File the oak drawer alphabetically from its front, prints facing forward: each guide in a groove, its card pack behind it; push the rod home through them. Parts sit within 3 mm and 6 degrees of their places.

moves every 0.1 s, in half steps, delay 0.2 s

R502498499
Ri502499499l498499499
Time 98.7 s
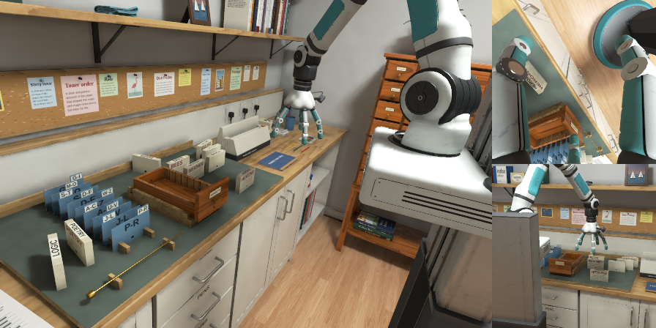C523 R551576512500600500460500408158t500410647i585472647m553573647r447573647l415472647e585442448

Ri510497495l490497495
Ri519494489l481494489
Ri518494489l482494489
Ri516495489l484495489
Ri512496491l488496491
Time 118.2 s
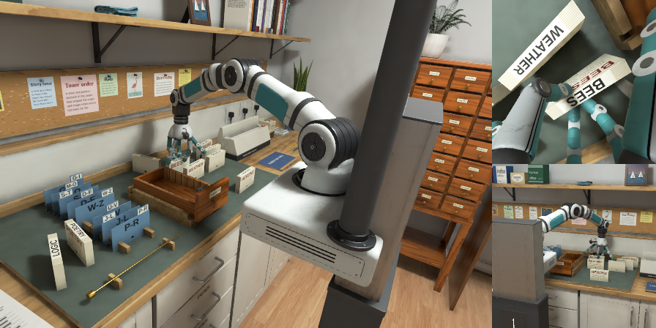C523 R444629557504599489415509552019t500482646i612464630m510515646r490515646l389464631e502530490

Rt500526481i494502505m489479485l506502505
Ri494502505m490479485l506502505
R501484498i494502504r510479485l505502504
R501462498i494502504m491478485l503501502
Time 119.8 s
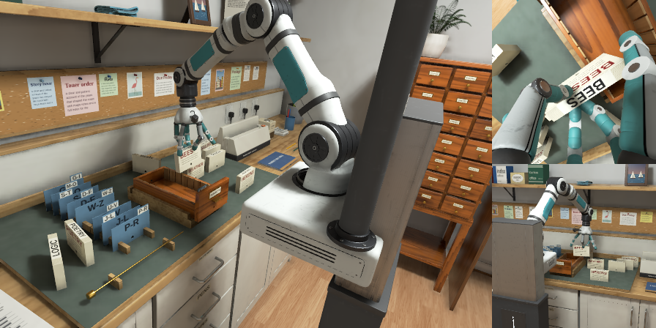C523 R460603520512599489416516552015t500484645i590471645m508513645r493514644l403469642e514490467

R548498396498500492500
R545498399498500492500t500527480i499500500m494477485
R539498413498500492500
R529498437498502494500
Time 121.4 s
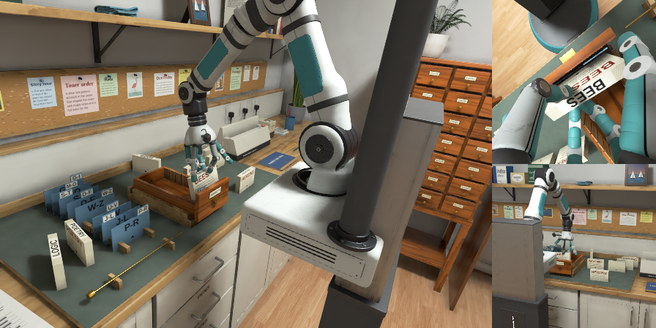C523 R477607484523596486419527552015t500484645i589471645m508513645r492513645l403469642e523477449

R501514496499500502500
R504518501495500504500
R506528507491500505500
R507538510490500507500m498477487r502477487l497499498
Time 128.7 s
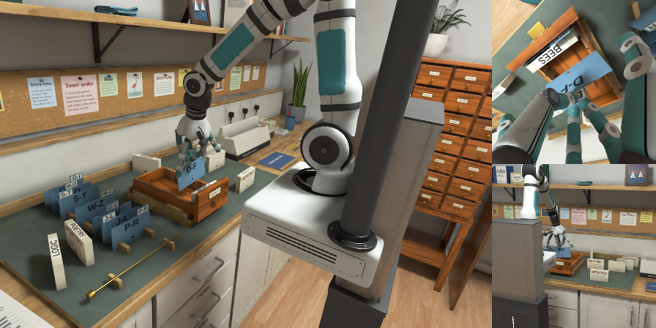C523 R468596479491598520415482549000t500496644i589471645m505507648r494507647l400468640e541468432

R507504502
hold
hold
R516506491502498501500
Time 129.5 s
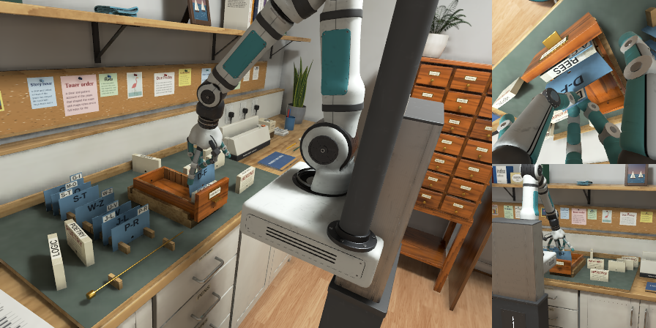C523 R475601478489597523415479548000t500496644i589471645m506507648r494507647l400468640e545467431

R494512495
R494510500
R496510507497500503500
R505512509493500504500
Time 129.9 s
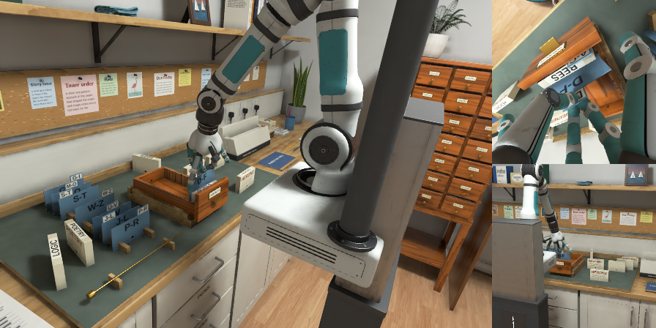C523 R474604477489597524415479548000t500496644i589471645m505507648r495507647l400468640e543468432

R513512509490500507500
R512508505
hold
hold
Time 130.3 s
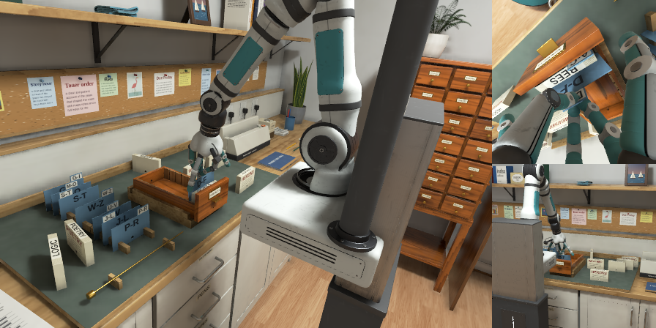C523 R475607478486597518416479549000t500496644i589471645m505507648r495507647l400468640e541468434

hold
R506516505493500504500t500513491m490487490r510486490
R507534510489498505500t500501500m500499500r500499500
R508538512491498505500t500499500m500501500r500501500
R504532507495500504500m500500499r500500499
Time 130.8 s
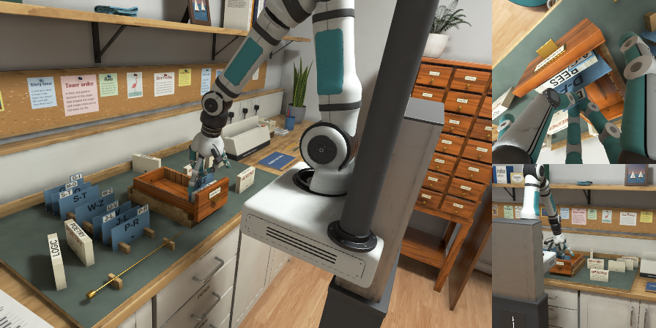C523 R476608478484597516416478550000t500496644i589471645m506507648r494507647l400468640e540469435

R503518503t500500499m500500499r500500499
R502506499t500499499r500500499
R502498499t500495499i501499499m502503499r498503499l499500499
Rt500491501i511496494m502503499l493498495
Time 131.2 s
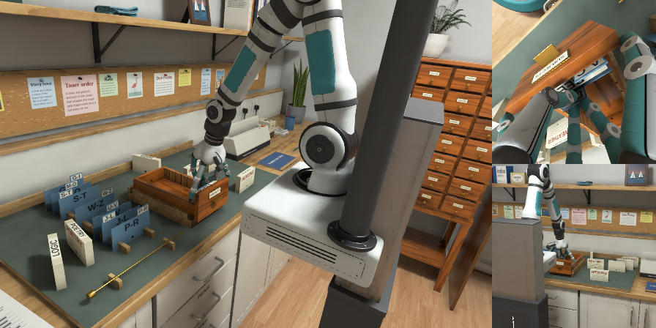C523 R476616480482598512416479550004t500494645i589471645m507509649r493510648l400468640e535470440

R502494501t500491502i516495491l492497494
R502488499t500496502i514496491m501501499r499501500l492497493
R502468499i512496492l494498495
R504452505498504501500t500498501i509497493m501502499r499502500
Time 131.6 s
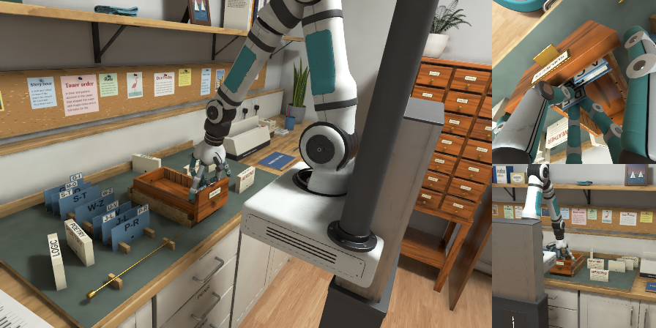C523 R476615480482598512416479550013t500486645i598468640m509512648r492512647l395466636e535470439

R506456534493526504500t500494501i507498494m503505500r497505500
R507470565487550506500t500491501i503499497m505507500r495507500l496499496
R506490584485564505500t500492500m505507500r495507500l497499497
R506506588483568505500i501499499l497499497
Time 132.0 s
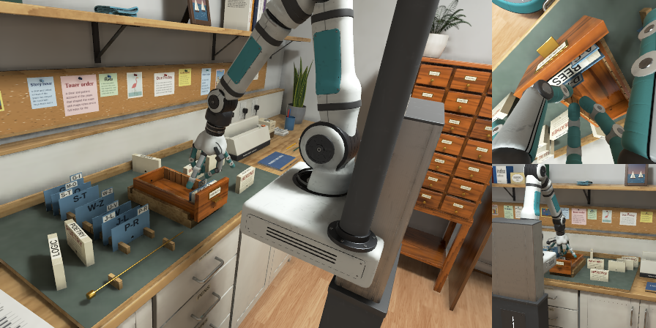C523 R477607483482598511421479557017t500483647i611464631m510513646r490514647l390464632e541469436

R507514588483570505500r498502500
R509514587485570505500
R509512587485570505500l497499497
R509512585485570505500
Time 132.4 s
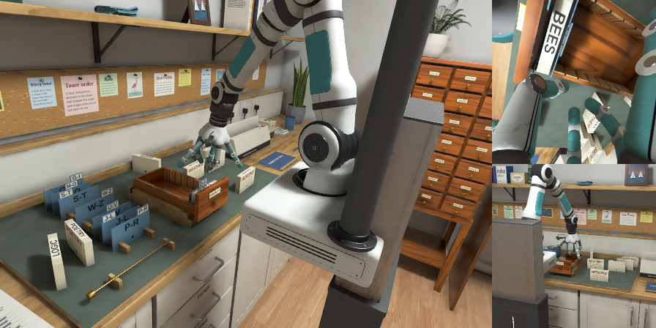C523 R478607501483598507460486591033t500475647i613463629m515520646r486520647l389464631e536472446

R509512585486570502500
R508512583486570502500
R508512583486570502500
R508512583486572502500
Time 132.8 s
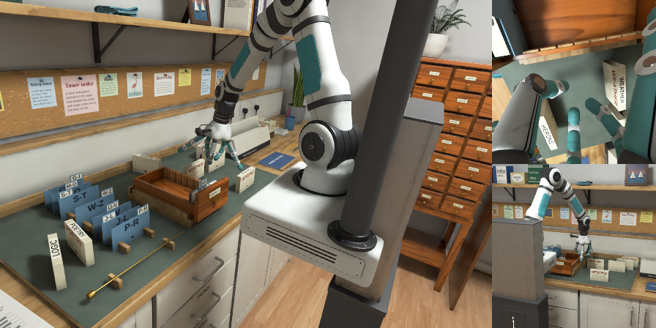C523 R479610520483599504513498599034t500475647i612463629m515520646r486520647l388464630e532477459

R509512585485572500500
R509514585485570500500
R509514585485570500500
R509512585485570500500
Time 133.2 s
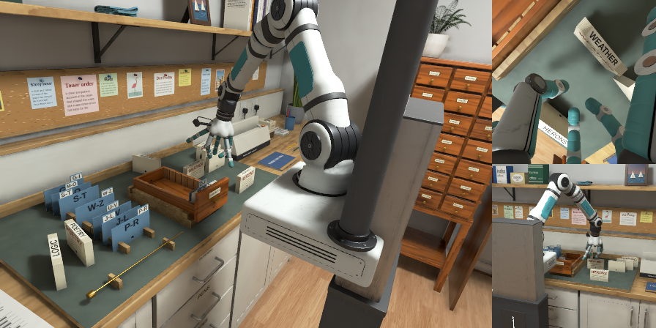C523 R480614539484599501563509577034t500475647i612463629m515520646r486520647l388464630e529485472

R507512586485570498500
R507514586485570498500
R507514586487572498500
R509512585486572496500
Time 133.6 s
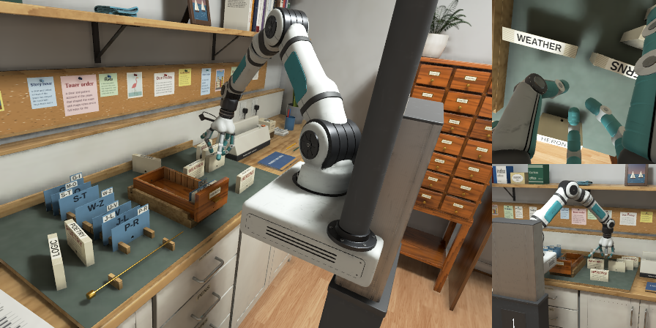C523 R482617558485599497593515533034t500475647i612463629m515520646r486520647l388464630e528496485

R508512583486570496500
R507512579488566495500
R504508563491554497500
R505504544493540498500
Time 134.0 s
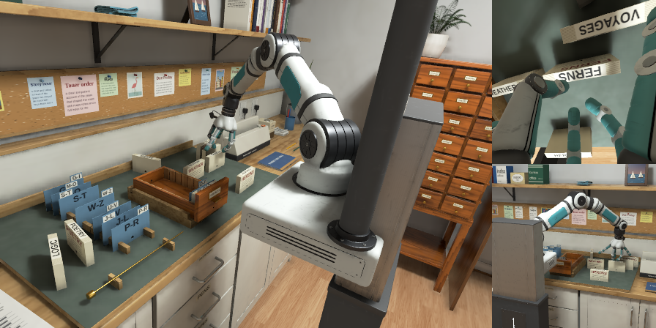C523 R483620577485599494597513478034t500475647i612463629m515520646r486520647l388464630e527512497

R502500520498520499500
R501498504
hold
hold
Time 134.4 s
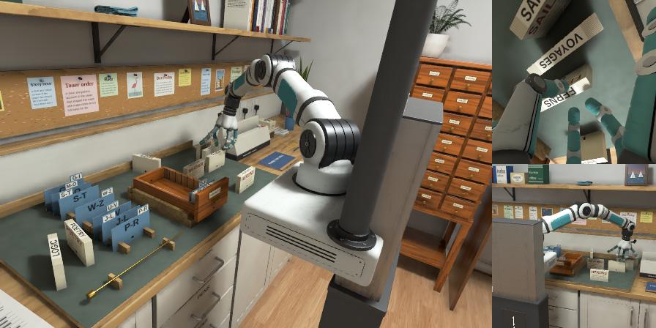C523 R484622588485599492586508449034t500475647i612463629m515520646r486520647l388464630e527525503

hold
hold
R499496496
R496496495
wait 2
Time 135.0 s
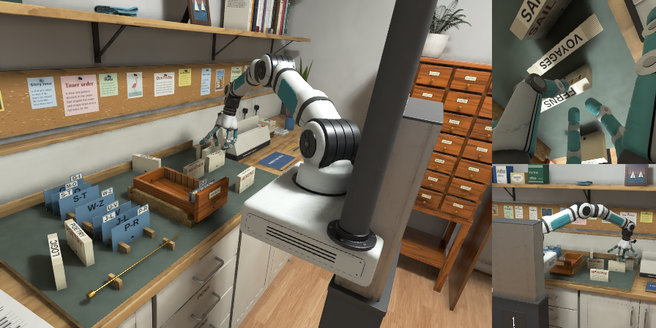C523 R484622588486599492586509450034t500475647i612463629m515520646r486520647l388464630e527525503

hold
R503512497500502500500
R503528497t500502500m499499500r501499500l499500499
R501534498t500505500m497496500r503496500
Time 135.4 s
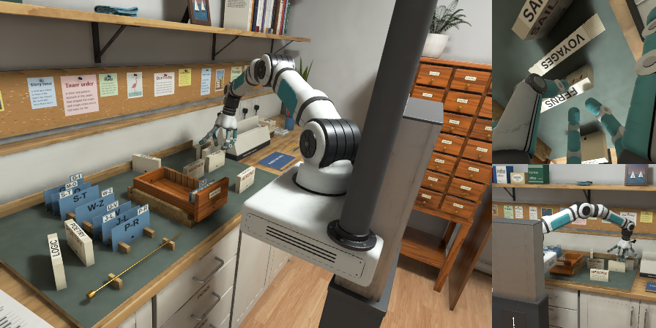C523 R484622588486599493586509449034t500475647i612463629m515520646r486520647l388464630e527525503

R501528498t500508500m495493500r505493500
R501516498t500510500m494491500r506492500l498499498
Rt500505500m497496500r503495500
Rt500502499m499499499r501498499
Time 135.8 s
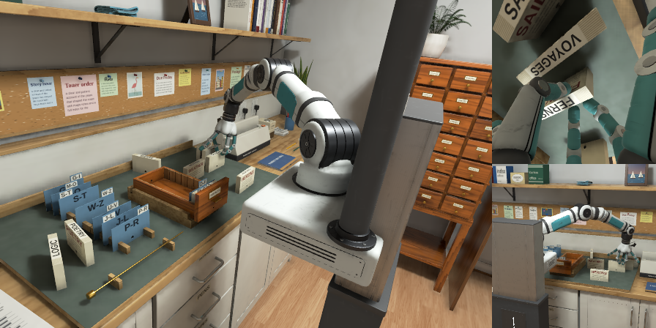C523 R484629588486599492586508449023t500481647i612463629m512516647r489516647l389464631e527528504

Rt500512492i497501502m494491493r506491493l501500500
Rt500522485i494502505m490484488r511484487l504501503
Rt500525482i494502505m488481486r513481485l507502506
Rt500527480i494502505m488479485r513479484l506502505
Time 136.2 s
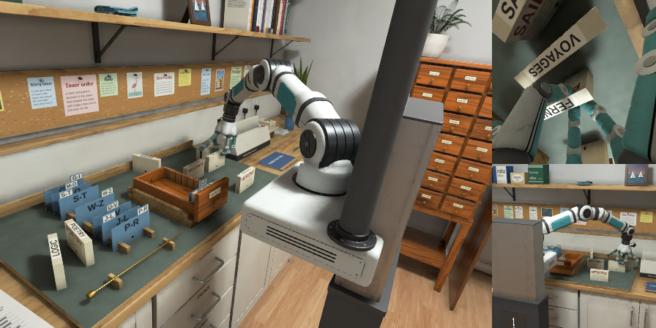C523 R484630588486599492585509449018t500483646i611464631m509514646r491514646l390464632e527529504

R501492498t500528480i494502505m488478484r512478484l504501503
R501474498i494502504r511477483l503501502
R499450498i494502504
R501420496i494502504
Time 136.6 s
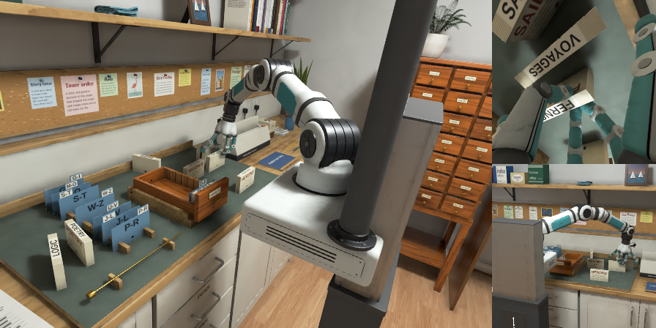C523 R484629588486599492585509449015t500484645i604466637m508514645r493514645l399467639e527528504

R498398488500494500500i494503504m489478484r510476484
R493402464504474499500i494503504m489477484l498500498
R488420439506452498500i493502504m490477484
R485448423507438496500
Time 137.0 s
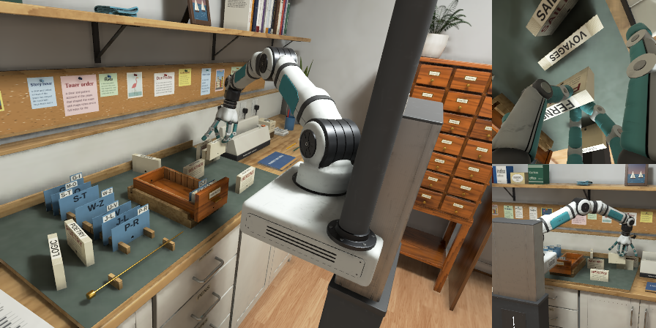C523 R484611586486599493588509453015t500484645i597469641m508514645r493514645l403468642e527520501

R484470419507434496500i496501502r509476483
R484484417505432496500
R484490417503432497500
R485492417501432496500
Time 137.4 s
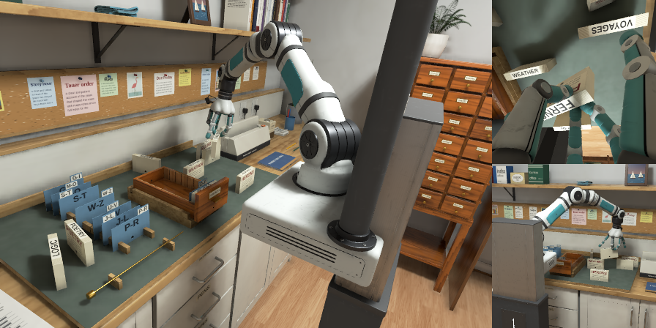C523 R480602570492599493600508498015t500484646i591470644m508514645r493514646l405469643e526503490

R485492417501432496500
R484492417501432498500i499501500m491477484r508475483
R484490417499434498500
R484490419499434496500
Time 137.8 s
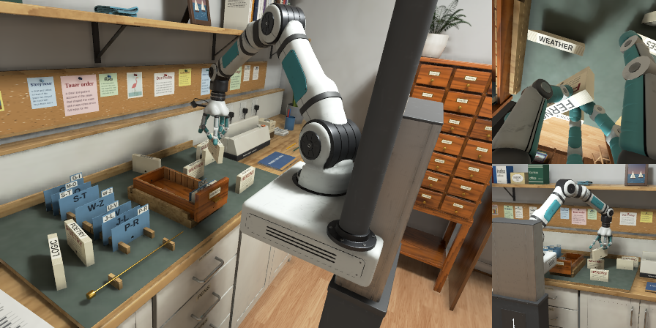C523 R477601552498600493587505548015t500484646i590471645m508514645r493513646l405470643e525493479

R486492419497432497500t500528479m492477484r508475483
R485492417495432497500
R484492419494432495500
R484492419494432495500m493477485r507475483
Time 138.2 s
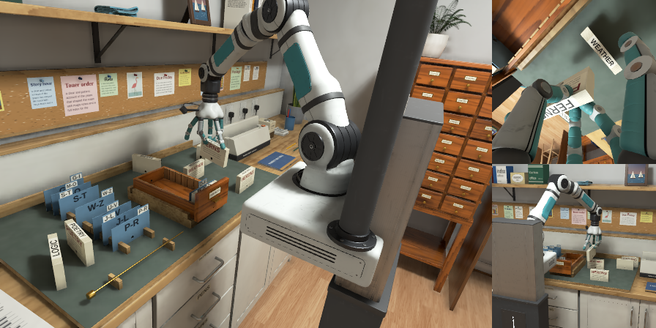C523 R473599534504600493552504585015t500484646i589471645m508513645r493513646l405470643e524486469

R484492419493434496500
R486492419491434497500
R486492419491434497500
R486492419491432497500
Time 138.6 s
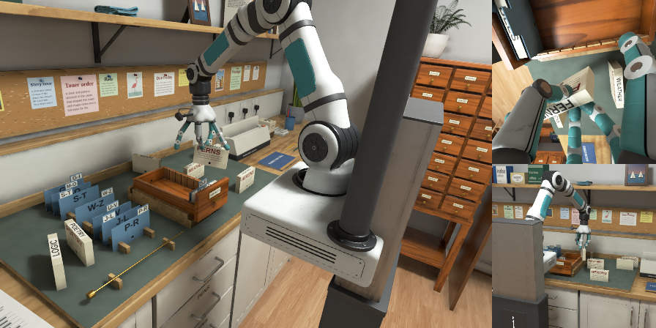C523 R470598516511599493503507600015t500484646i589471645m508513645r492513646l405470643e523481460

R484492419489432497500m494477486r506475484
R485494421487434498500
R487496420486434496500
R487502420486436496500
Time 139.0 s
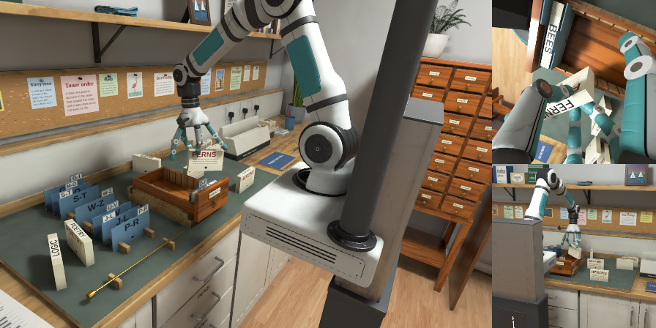C523 R466597498517598493454514587015t500484646i589471645m508513645r492513646l405470643e522478452

R488512424484440496500
R490522447489456497500m495477486r505475484
R495530470494476500500
R500520487496490501500
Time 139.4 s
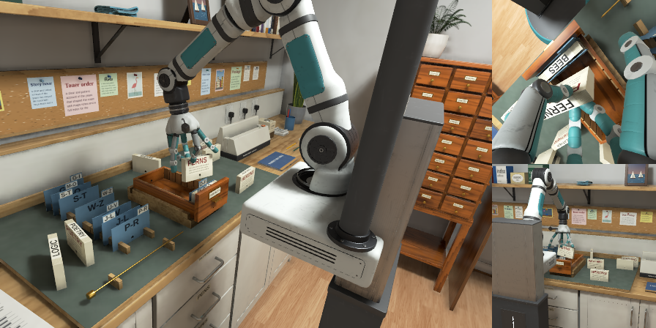C523 R463599481524597493420524555015t500484646i589471645m508513645r492513646l405470643e520477446

hold
hold
Rm496477486r504474484
hold
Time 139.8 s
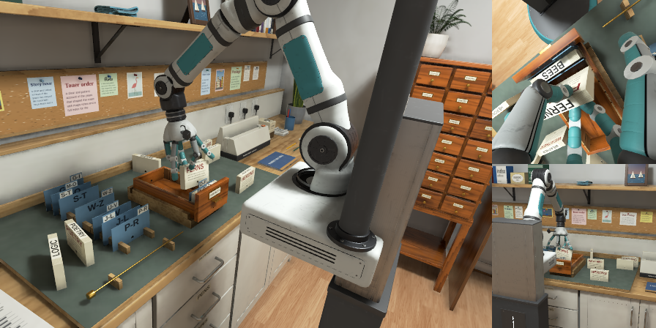C523 R463602478524597493416525548015t500484646i589471645m508513645r492513646l405470643e518478445

hold
R503498503
hold
R503498503m497477487r503474485
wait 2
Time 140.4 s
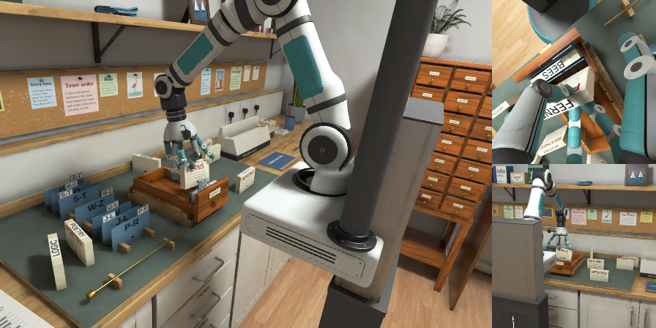C523 R463602479524597492416525549015t500484646i589471645m508513645r492513646l405470643e518478446

hold
R509506495503498495500
R514514492504496493500
R510516493503498495500
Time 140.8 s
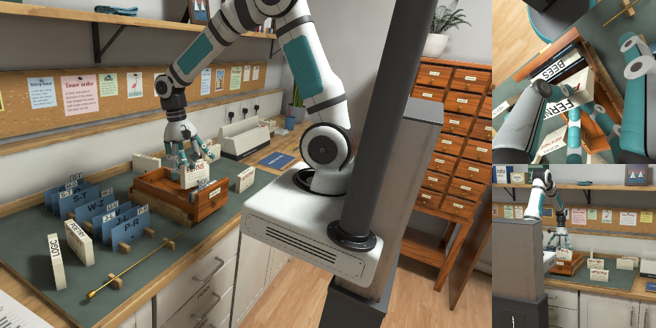C523 R463602479525597493416525549015t500483646i589471645m509513645r492513646l405470643e518478446

R506514498501500498500t500529478m498477487r502474484
R504514501
R502514501
R506512505
